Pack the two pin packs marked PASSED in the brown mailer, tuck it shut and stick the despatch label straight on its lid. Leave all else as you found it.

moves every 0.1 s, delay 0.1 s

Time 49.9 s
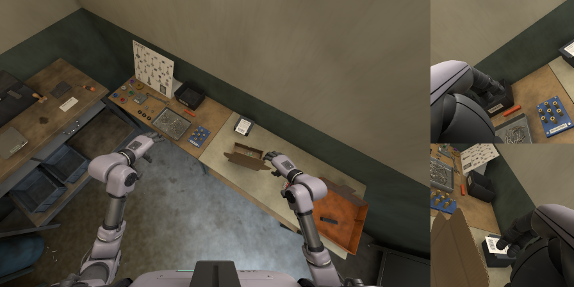C569 R568676289492598519459479589063t515508624i524585626m505585626r486586622l464586609e587641178 L433655303509598519458520412096t515512623i526395624m505394625r484394622l460398603e408644200 E500569

B519492480
R501499503500500500500 B533487466
R501499502 B544482454
B552478445
B554476441
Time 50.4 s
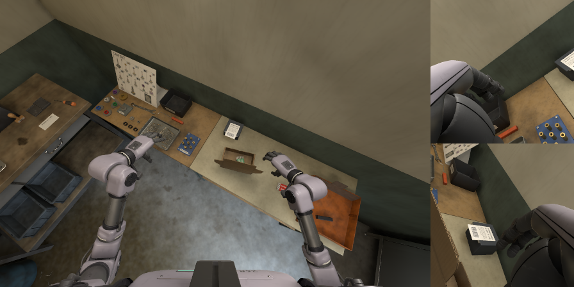C569 R575676288492598519460479589063t515508624i524585626m505585626r486586622l464586609e592641176 L440655304509598519457521412096t515512623i526395624m505394625r484394622l460398603e413644196 E500569

B556475440
B552477444
B544481453
B535485463
B523490475
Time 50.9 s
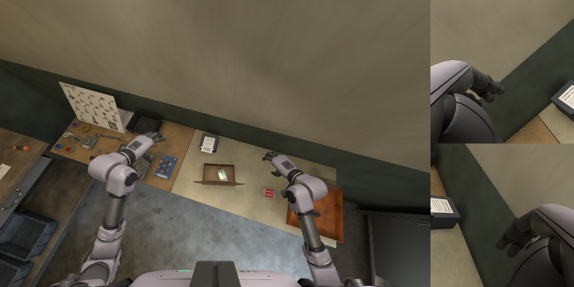C569 R570679288491598519459479589063t515508624i524585626m505585626r486586622l464586609e589644177 L435658304509598518458520412096t515512623i526395624m505394625r484394622l460398603e409647197 E500569

B509496490
hold
hold
hold
hold
